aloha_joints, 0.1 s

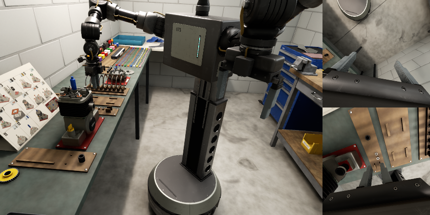R joints 111 45 -126 113 -65 6 23, 474 -341 986, 0 1 -100, -75 -66 0, 24. L joints -20 135 20 103 -72 39 126, 440 485 1227, 0 0 -100, 0 100 0, 110. Torso joints 796. Base. Camera 866 689 1442, -57 -66 -49, -77 63 5
[-0.345, 2.361, 0.349, 1.802, -1.253, 0.682, 2.198, 1.00, 1.935, 0.793, -2.200, 1.978, -1.137, 0.100, 0.399, 0.21, 0.796, 0.000, 0.000, 0.000]

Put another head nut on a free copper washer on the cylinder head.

[-0.346, 2.361, 0.350, 1.804, -1.253, 0.681, 2.200, 1.00, 1.783, 0.779, -2.194, 1.921, -1.078, -0.014, 0.269, 0.21, 0.796, 0.000, 0.000, 0.000]
